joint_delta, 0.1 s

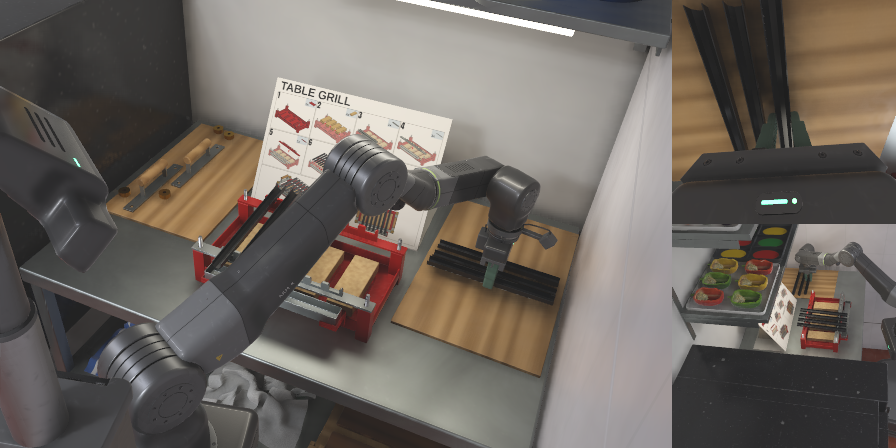R joints 41 69 34 0 76 64, 561 -529 38, 0 0 -100, -96 27 0, 19. Torso joints 470. Base. Camera -506 -308 982, 78 8 -62, 15 -99 6

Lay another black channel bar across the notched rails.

R498465498502535441481 B500500500
